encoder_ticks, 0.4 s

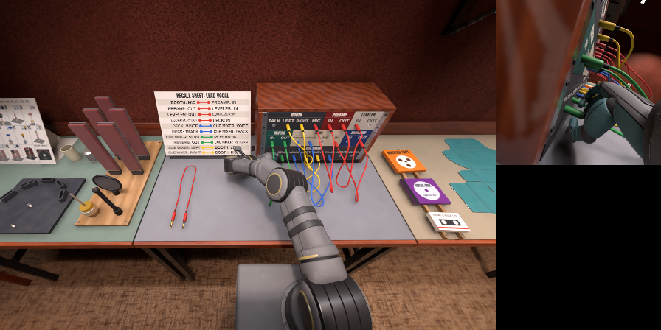R joints -9 78 32 57 75 -94 -21, 633 49 48, 53 -43 -73, -5 -88 48, 13, tips 14 21 91, 14 58 91, 5 37 63. Torso joints 561. Base. Head 0 49. Camera 18 159 711, 66 0 -75, 0 -100 0
1950,2937,2414,2696,2896,982,1815,13,14,21,91,14,58,91,5,37,63,561,0,0,2048,2047,2603

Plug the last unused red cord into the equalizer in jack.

1921,2889,2441,2770,2926,918,1849,13,14,21,91,14,58,91,5,37,63,561,0,0,2048,2047,2603
